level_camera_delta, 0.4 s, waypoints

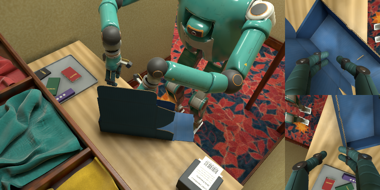R -102 783 728, 0 100 0, -35 0 -94, 29, tips 0 -23 145, 12 23 146, -12 22 147. L 1 799 581, -27 96 -4, 80 25 54, 19, tips 0 19 145, 12 -17 146, -12 -18 147. Base. Camera 1669, 2 77 63, 100 -2 0

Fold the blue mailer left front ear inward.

R500500500500500500501t500499500i500500500m500501500 L560490540493548512501t500500500i500500500m500501500 B501500500
